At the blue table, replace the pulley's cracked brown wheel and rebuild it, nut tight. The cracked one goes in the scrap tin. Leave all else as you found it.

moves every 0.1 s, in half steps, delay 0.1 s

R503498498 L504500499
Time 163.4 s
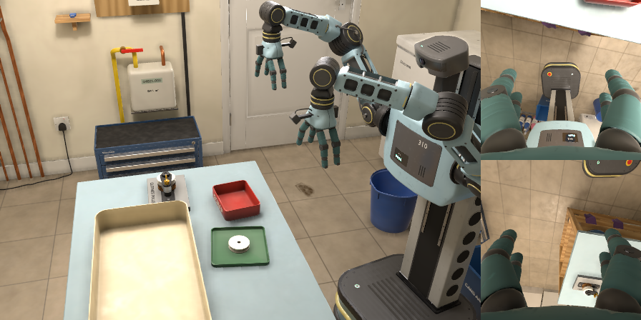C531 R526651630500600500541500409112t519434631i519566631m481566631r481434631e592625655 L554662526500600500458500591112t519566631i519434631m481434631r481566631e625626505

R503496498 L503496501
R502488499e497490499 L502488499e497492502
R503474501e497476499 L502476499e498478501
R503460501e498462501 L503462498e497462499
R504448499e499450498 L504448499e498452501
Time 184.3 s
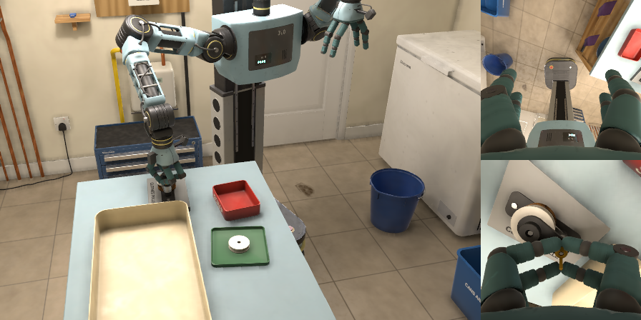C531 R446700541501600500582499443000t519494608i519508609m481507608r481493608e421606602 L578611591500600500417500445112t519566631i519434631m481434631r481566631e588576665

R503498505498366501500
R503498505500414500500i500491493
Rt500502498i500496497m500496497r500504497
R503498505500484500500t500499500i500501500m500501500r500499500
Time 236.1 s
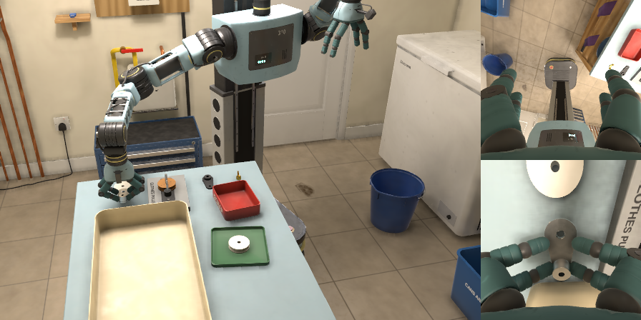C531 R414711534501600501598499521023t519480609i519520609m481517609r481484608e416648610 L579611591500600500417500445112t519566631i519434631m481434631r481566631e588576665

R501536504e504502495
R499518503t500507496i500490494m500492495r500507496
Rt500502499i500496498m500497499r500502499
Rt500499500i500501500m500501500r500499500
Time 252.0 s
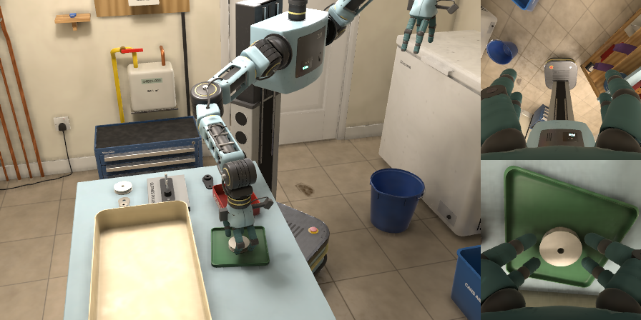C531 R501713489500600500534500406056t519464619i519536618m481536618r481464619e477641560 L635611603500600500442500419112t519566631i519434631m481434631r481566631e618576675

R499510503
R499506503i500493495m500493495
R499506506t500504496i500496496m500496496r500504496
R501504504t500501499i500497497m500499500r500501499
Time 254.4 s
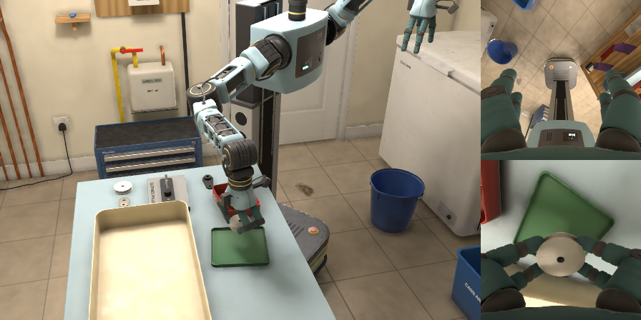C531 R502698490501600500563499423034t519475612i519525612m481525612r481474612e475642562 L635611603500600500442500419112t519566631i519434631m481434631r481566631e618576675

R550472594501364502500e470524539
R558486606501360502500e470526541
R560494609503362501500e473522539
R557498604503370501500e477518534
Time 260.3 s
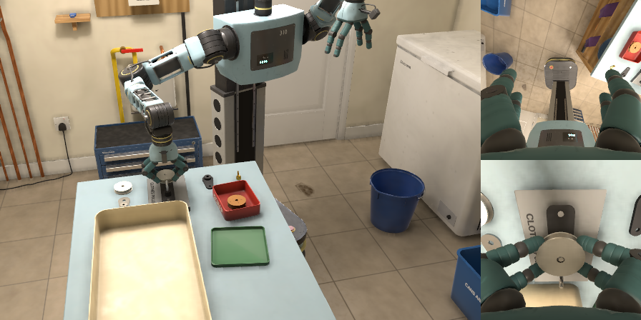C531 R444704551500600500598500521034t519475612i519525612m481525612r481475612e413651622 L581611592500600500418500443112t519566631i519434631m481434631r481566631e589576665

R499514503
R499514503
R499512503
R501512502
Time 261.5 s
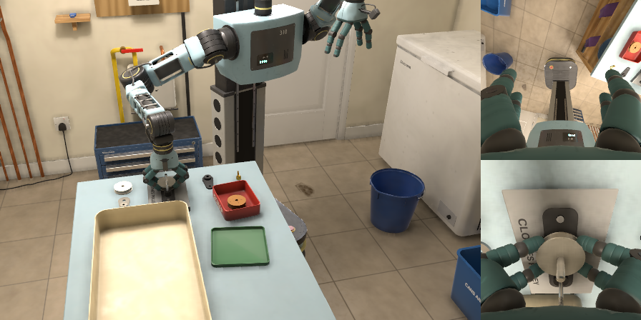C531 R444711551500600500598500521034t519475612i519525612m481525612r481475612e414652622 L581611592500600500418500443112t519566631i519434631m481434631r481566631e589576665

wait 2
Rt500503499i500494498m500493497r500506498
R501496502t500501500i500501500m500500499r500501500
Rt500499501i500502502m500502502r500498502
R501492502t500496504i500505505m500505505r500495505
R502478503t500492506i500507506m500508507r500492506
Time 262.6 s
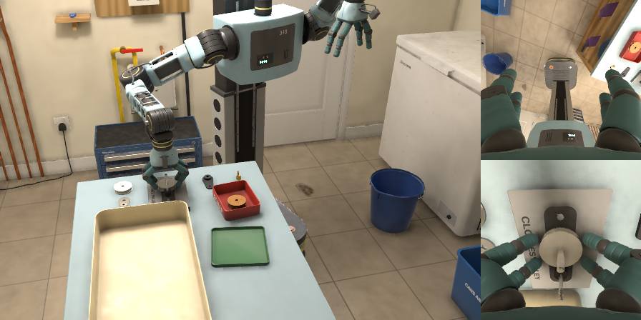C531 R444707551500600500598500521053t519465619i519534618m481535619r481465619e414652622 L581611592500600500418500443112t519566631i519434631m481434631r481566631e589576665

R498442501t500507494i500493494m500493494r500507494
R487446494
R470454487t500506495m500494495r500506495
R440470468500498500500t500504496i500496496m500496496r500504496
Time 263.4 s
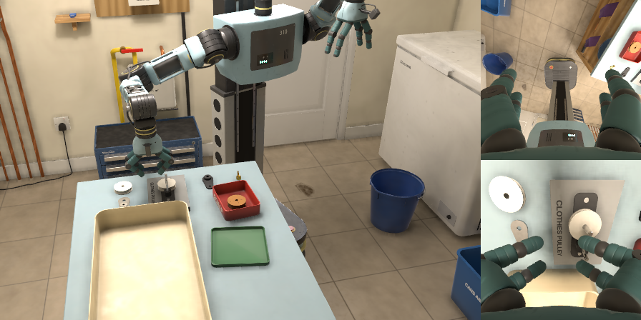C531 R432694544501600500598499522037t519473611i519527612m481527612r481473612e414649618 L581611592500600500418500443112t519566631i519434631m481434631r481566631e589576665

R404536448t500506497i500491496m500491496r500509496e509466458
R434546465t500499500i500501500m500501500r500499500
R461546480m500503500
R481532493
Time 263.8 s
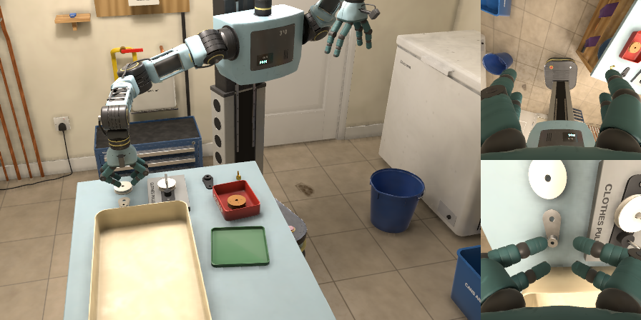C531 R417699535501600501597499523026t519478609i519521609m481521609r481479609e415644612 L581611592500600500418500443112t519566631i519434631m481434631r481566631e589576666

hold
R497506502
hold
hold
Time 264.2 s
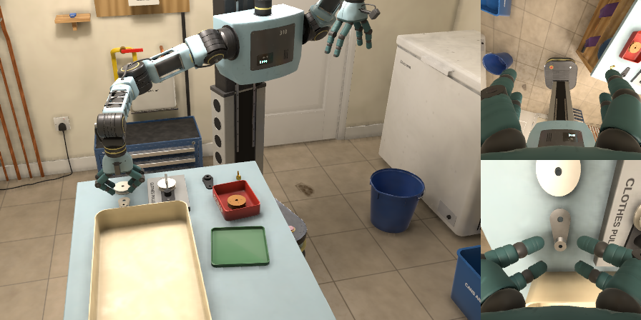C531 R414703534500600500597500523035t519474611i519526611m481526610r481474611e415644611 L581611592500600500418500443112t519566631i519434631m481434631r481566631e589576666

hold
R499512503
R499530503
R499552503
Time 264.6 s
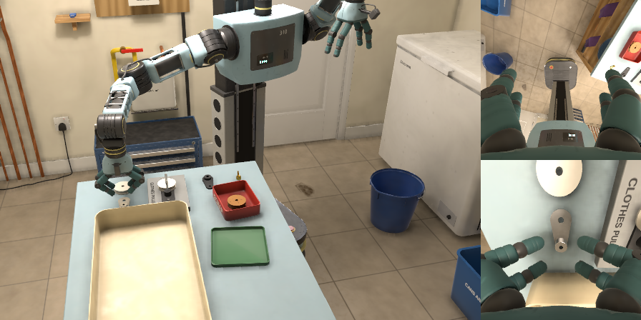C531 R414704534500600500597500523036t519474611i519526611m481526610r481474611e415644611 L581611592500600500418500443112t519566631i519434631m481434631r481566631e589576666

R499566503
R501564502
R499552503
R501534504
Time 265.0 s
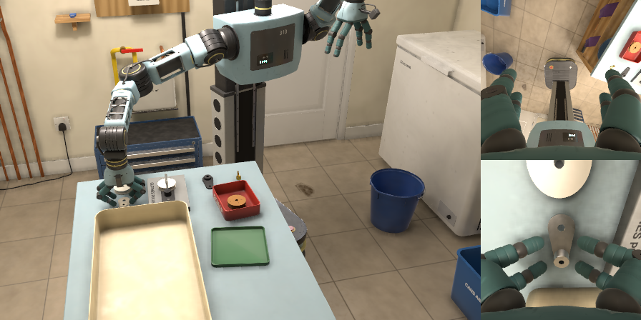C531 R414714534500600500597500523036t519474611i519526611m481526610r481474611e416645610 L581611592500600500418500443112t519566631i519434631m481434631r481566631e589576666

R501518504t500503499i500497499m500496499r500503499
hold
R502504503
Rt500504499i500498499m500494499r500503499
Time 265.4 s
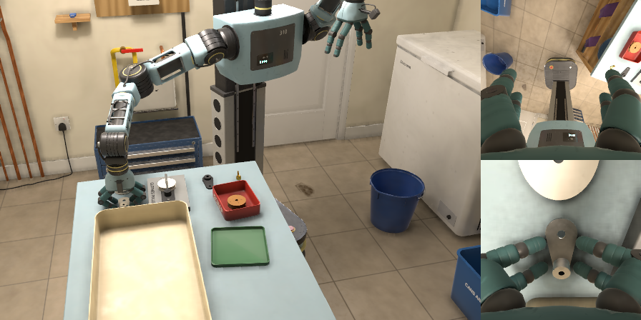C531 R414718534500600500597500523032t519476610i519524610m481524610r481476610e417645609 L581611592500600500418500443112t519566631i519434631m481434631r481566631e589576666

Rt500506499i500494499r500506499
R499498503m500495500
Rt500499500i500500499m500495500r500505500
Rt500498500i500501500m500495500r500505500
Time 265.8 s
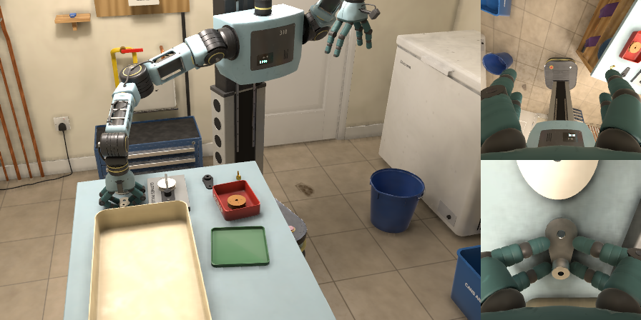C531 R414718534500600500597500523023t519481609i519520609m481518609r481481609e417645609 L581611592500600500418500443112t519566631i519434631m481434631r481566631e589576666

Rt500501500i500499500m500499500r500501500
Rt500505498i500494498m500496497r500505497
Rt500508496i500489495m500491494r500509494
Rt500509495i500487492m500488491r500512491
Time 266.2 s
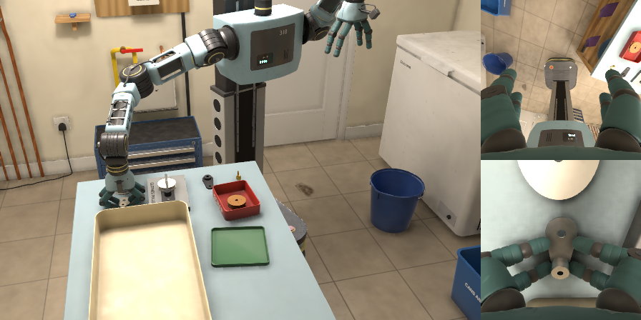C531 R414718534500600500597500523023t519481609i519520609m481516609r481482609e417645609 L581611592500600500418500443112t519566631i519434631m481434631r481566631e589576665

Rm500489492
Rr500511493
R499496503t500508495m500490493r500510493
R499490503
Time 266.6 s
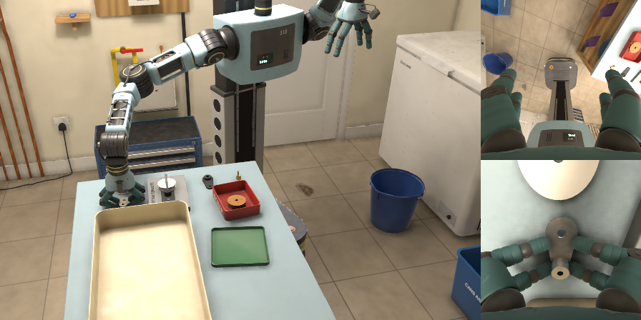C531 R414718534500600500597500523023t519481609i519520609m481515609r481484608e417645609 L581611592500600500418500443112t519566631i519434631m481434631r481566631e589576665

R499472503
R502450503
R506418506
R517396511t500502498i500497499r500509494
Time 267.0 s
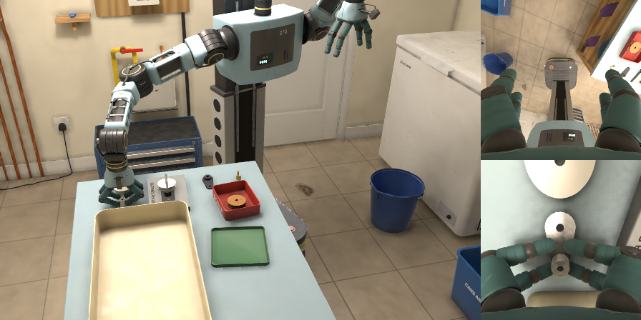C531 R414713534500600500597500523006t519487606i519510603m481514608r481485607e417645609 L581611591500600501418500443112t519566631i519434631m481434631r481566631e589576666

R540394517i500500502
R540422517t500505498i500497501m500491496r500509496e492494513
Rm500495499r500505499
Rt500502504i500500506m500501507r500499507
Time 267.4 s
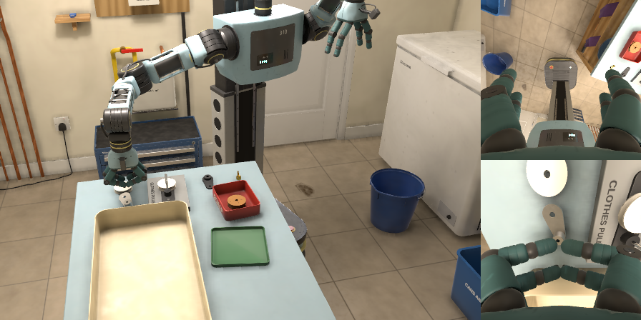C531 R419699536500600499597500523001t519490605i519507603m481506603r481493603e415645612 L581611592500600500418500443112t519566631i519434631m481434631r481566631e589576666

Rt500501504i500500506m500500506r500500506
Rt500502503i500500505m500499504r500501504
Rt500504501i500497502m500497501r500504501
R499500503500498500500t500491500i500510501m500510500r500491500
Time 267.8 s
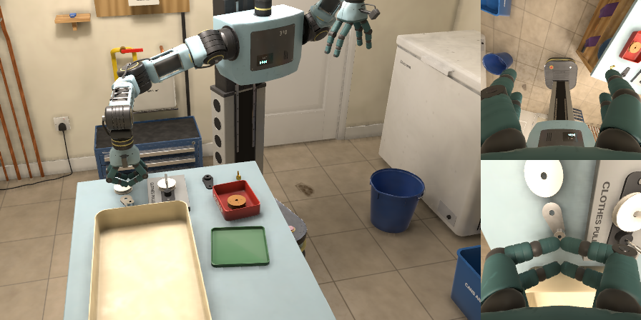C531 R419698536500600500597500523000t519492609i519507609m481506609r481493609e415644613 L581611592500600500418500443112t519566631i519434631m481434631r481566631e589576665

R496504505500490500500t500485500i500519501m500518500r500482500
R491512508500482500500t500484500m500518500r500482500
R488518510500472500500t500489500
R486522512500468500500t500494501m500506500
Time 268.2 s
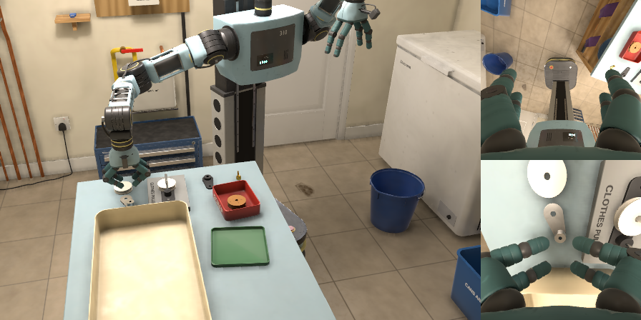C531 R419699536500600500596500528028t519478609i519522610m481522610r481478610e415645613 L581611592500600500418500443112t519566631i519434631m481434631r481566631e589576665

R486522512500468500500
R489518509500474500500
R493510507
R496504505498490501500
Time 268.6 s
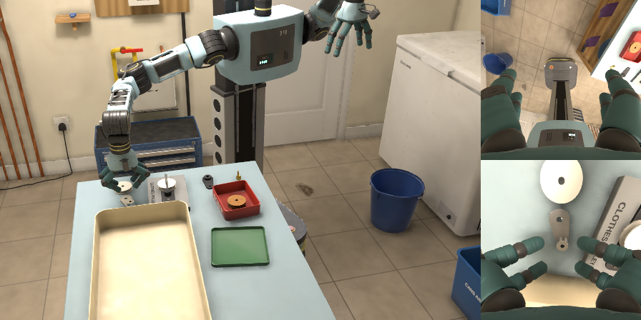C531 R417703537500600500590500544035t519474610i519526610m481525610r481475610e414646614 L581611592500600500418500443112t519566631i519434631m481434631r481566631e589576665

R499500503498496501500
hold
hold
R499512503
R499528503
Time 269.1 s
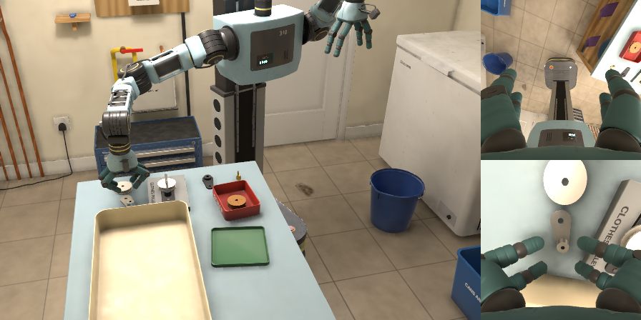C531 R416703538500600500589500546035t519474610i519526610m481525610r481475610e414646615 L581611592500600500418500443112t519566631i519434631m481434631r481566631e589576665

R499552503
R499566503
R499566503500502500500
R501554502
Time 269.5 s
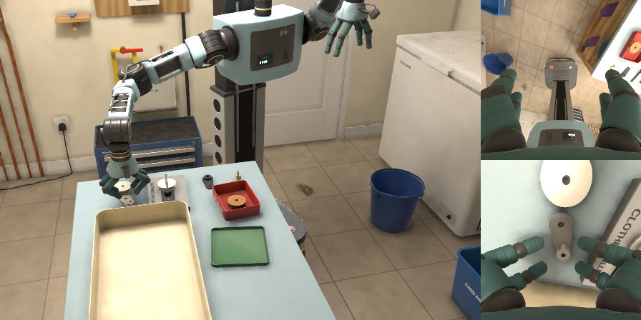C531 R416710537500600500589500546035t519474610i519526610m481526610r481475610e415647614 L581611592500600500418500443112t519566631i519434631m481434631r481566631e589576665

R501534504
R502518503t500504499i500496499m500496499r500504499
hold
R499502503m500496499r500504499
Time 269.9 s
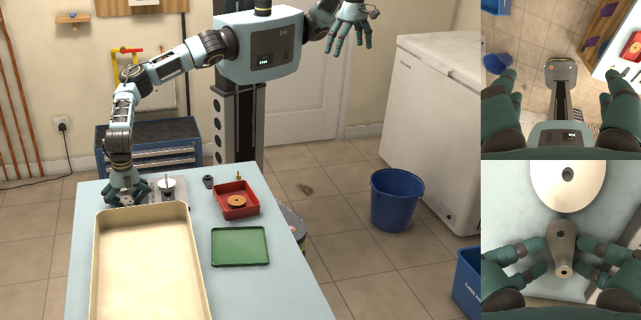C531 R416717537500600500589500545034t519475610i519525610m481525610r481475610e415647613 L581611592500600500418500443112t519566631i519434631m481434631r481566631e589576665

R499500503t500506500i500495500m500495500r500505500
Rt500505500i500495500m500495500r500505500
Rt500505500i500495500m500495500r500505500
Rt500500499i500499500m500501500r500505500
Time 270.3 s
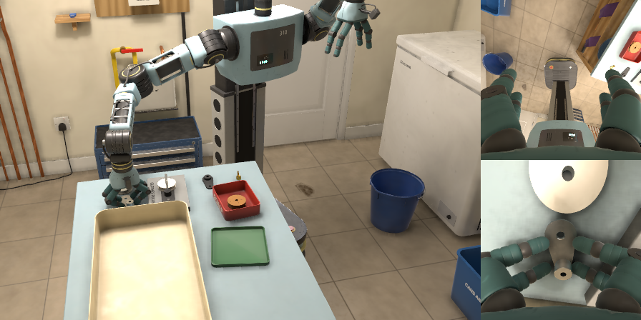C531 R416718537500600500589500545023t519480610i519520609m481520609r481481609e415648613 L581611592500600500418500443112t519566631i519434631m481434631r481566631e589576665

Rt500500499i500500499r500505500
Rt500501499i500499499m500498499r500500499
Rt500505498i500494497m500492496r500503497
Rt500508496i500489494m500487493r500507494
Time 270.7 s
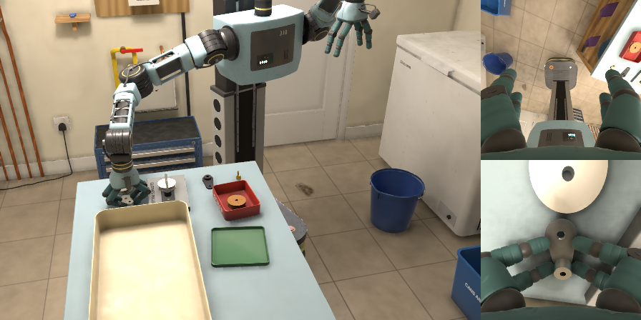C531 R416718537500600500589500545023t519480609i519520609m481521610r481485609e415648613 L581611592500600500418500443112t519566631i519434631m481434631r481566631e589576665

Rt500510494i500486492m500486491r500511492
Rm500488492r500511493
hold
R499496503r500510494
R499490503
R499474503
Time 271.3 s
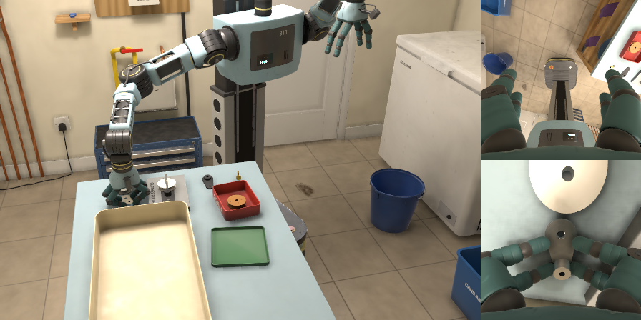C531 R416718537500600500589500545023t519481609i519520609m481518609r481485608e415647613 L581611592500600500418500443112t519566631i519434631m481434631r481566631e589576665

R502452503e494486502
R505424504
R513402506
R534394511500506500500
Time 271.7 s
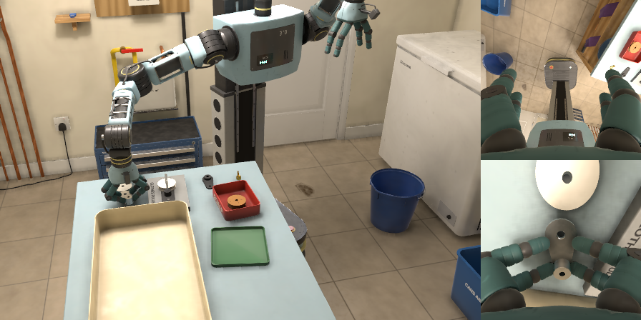C531 R416712538500600500589500545023t519481609i519520609m481518609r481485608e415646614 L581611592500600501418500443112t519566631i519434631m481434631r481566631e589576665

R560400518502516499500
R592426528502526499500
R613452533500534500500
R621476535500536500500
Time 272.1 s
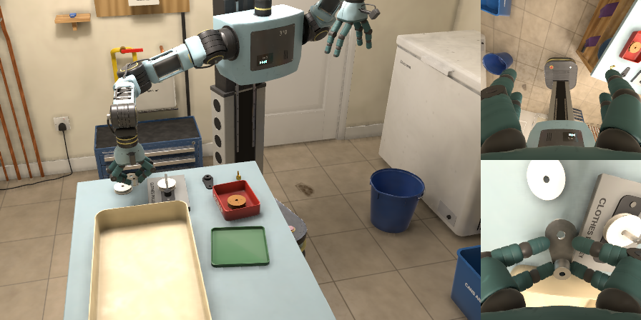C531 R422698539500600500591500541023t519481609i519520609m481518609r481485608e414646616 L581611592500600501418500443112t519566631i519434631m481434631r481566631e589576665

R616492534502534499500
R588508528501526497500e503498491
R558520519501516497500
R531520511
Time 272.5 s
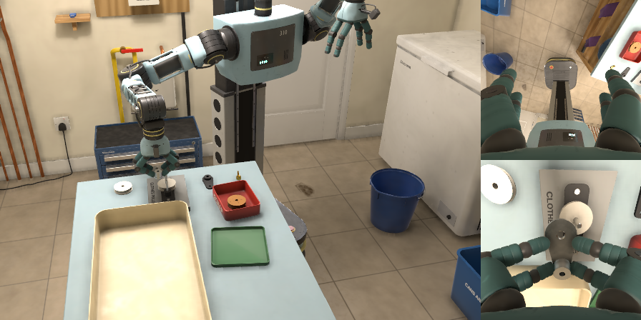C531 R441695544499600500598501522023t519481609i519520609m481518609r481485608e414647615 L581611592500600500418500443112t519566631i519434631m481434631r481566631e589576665

R514512507
hold
hold
hold
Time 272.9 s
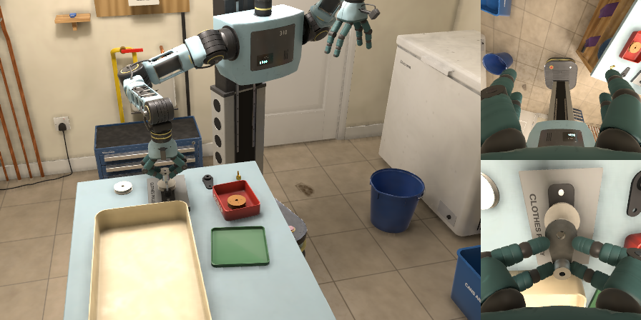C531 R445697545500600500598500519023t519481609i519520609m481518609r481485608e414647615 L581611592500600500418500443112t519566631i519434631m481434631r481566631e589576665

hold
R501498502500502500500
R502500503499502503500
R502502503
R502506503
R499508503
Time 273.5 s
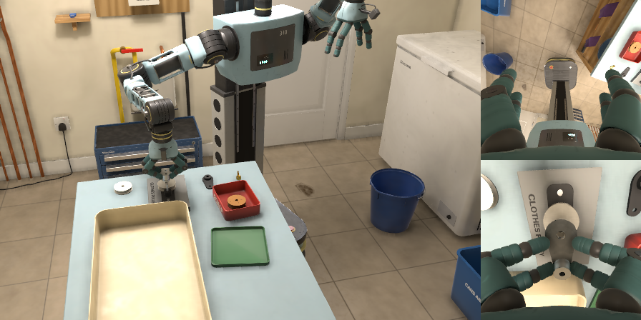C531 R445698545499600500598501518023t519481609i519520609m481518609r481485608e414647615 L581611592500600500418500443112t519566631i519434631m481434631r481566631e589576665

R499510503
R499512503
R499512503
R501510502
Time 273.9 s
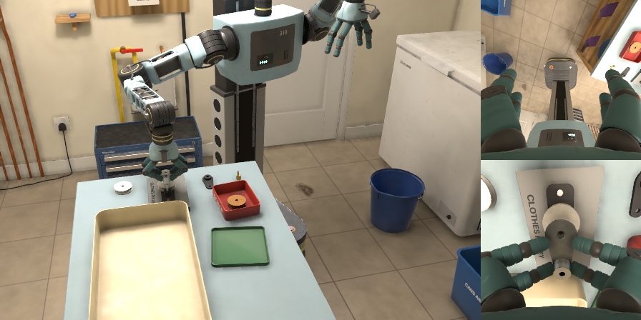C531 R445700545499600500598501518023t519481609i519520609m481518609r481485608e414647615 L581611592500600500418500443112t519566631i519434631m481434631r481566631e589576665

R501510502
R502510503
R501512504
R499512503
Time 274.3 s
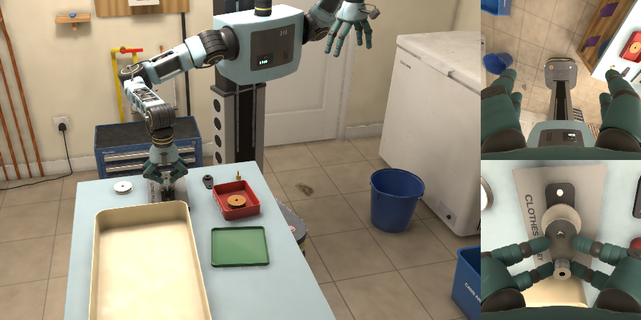C531 R445702545499600500598501518023t519481609i519520609m481518609r481485608e414647615 L581611592500600500418500443112t519566631i519434631m481434631r481566631e589576665

R499512503
R501512502
R502512503
R502510503
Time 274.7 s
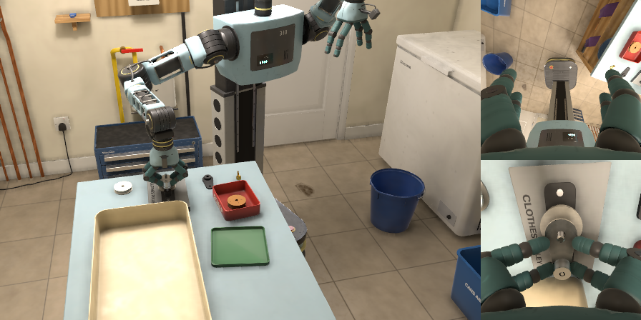C531 R445704545499600500598501518023t519481609i519520609m481518609r481485608e414647615 L581611592500600500418500443112t519566631i519434631m481434631r481566631e589576665

R499510503
R499510503
R499512503
R499510503
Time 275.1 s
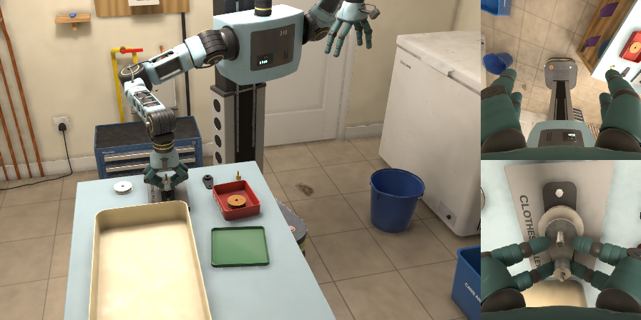C531 R445706545499600500598501518023t519481609i519520609m481518609r481485608e414647615 L581611592500600500418500443112t519566631i519434631m481434631r481566631e589576665

hold
hold
hold
Rt500507496i500489493m500491494r500507496
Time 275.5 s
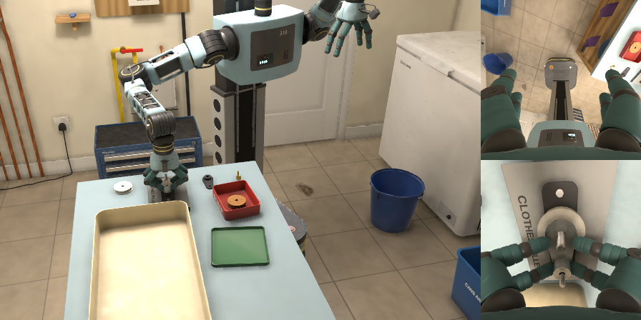C531 R445708545499600500598501518023t519481609i519520609m481518609r481485608e414648615 L581611592500600500418500443112t519566631i519434631m481434631r481566631e589576665

R501496502t500503499i500496498m500497498r500502499
Rt500499500i500501500m500501500r500499500
R501494502t500497500i500504500m500503500r500497500
Rt500495500i500505501m500505500r500495500
R502490503t500494501i500506501m500508501r500490501
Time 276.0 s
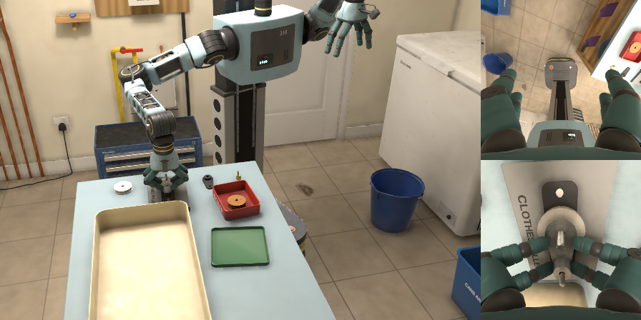C531 R445707545499600500598501518025t519480609i519521609m481519609r481483609e414648615 L581611592500600500418500443112t519566631i519434631m481434631r481566631e589576665

R501476504i500504501m500506501r500491502
R501460504r500494502
R499448503r500498501
R499442503t500496504i500504504m500504504r500496504
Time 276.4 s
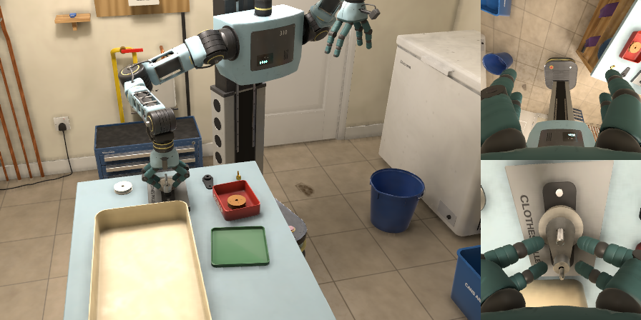C531 R445705545499600500598501518035t519474610i519526610m481526610r481475610e414648615 L581611592500600500418500443112t519566631i519434631m481434631r481566631e589576665

R489446505t500490508i500510508m500510508r500490508
R473454510501500497500i500510508m500510508
R446468519501498497500r500493505e491508530
R418482528
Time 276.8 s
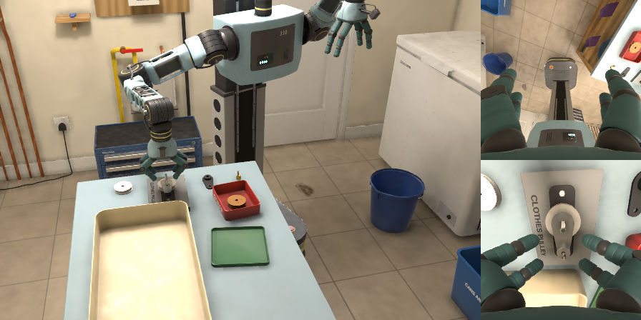C531 R445697545499600500598501518048t519468616i519532615m481532615r481469615e414648616 L581611592500600500418500443112t519566631i519434631m481434631r481566631e589576665

R395492533t500499501
R383496537501498502500
R377500538501496502500
R378506540
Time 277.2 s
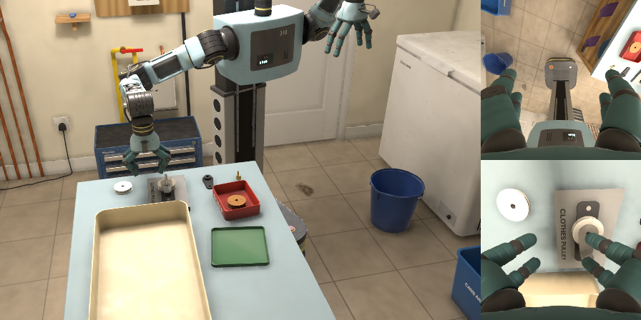C531 R430694550501600500598499519057t519464619i519537619m481537619r481464619e412651624 L581611592500600500418500443112t519566631i519434631m481434631r481566631e589576665

R393524534
R416540529499498503500
R446548519
R470544513
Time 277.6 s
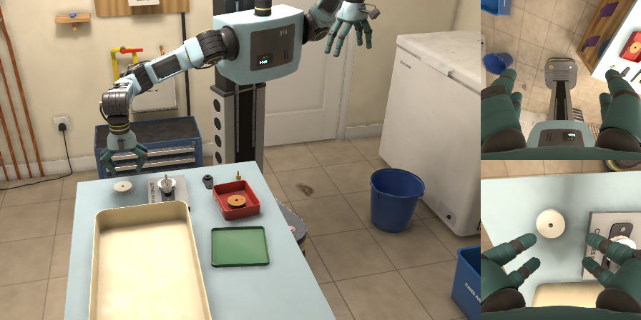C531 R412697555501600500598499520057t519464619i519537619m481537619r481464619e412653631 L581611592500600500418500443112t519566631i519434631m481434631r481566631e589576665

R487530506
hold
hold
hold
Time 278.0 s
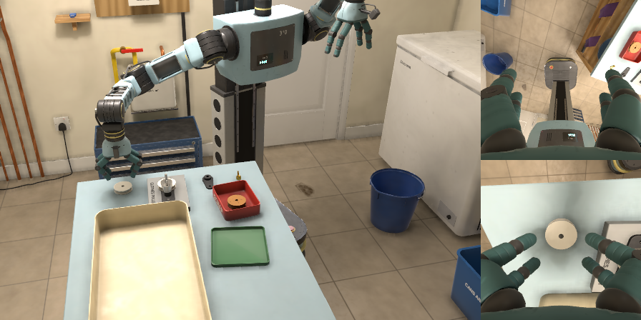C531 R408703556500600500598500521057t519464619i519537619m481537619r481464619e412654632 L581611592500600500418500443112t519566631i519434631m481434631r481566631e589576665

hold
R501512502
R501526502
R501546502
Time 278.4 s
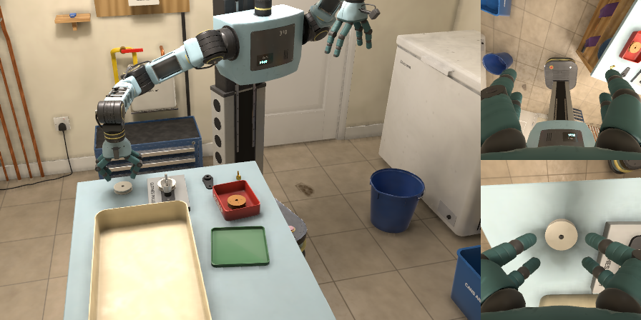C531 R408704556500600500598500521057t519464619i519537619m481537619r481464619e412654632 L581611592500600500418500443112t519566631i519434631m481434631r481566631e589576665

R501558502e512526500
R501558502e513528498
R502548503
R501532504
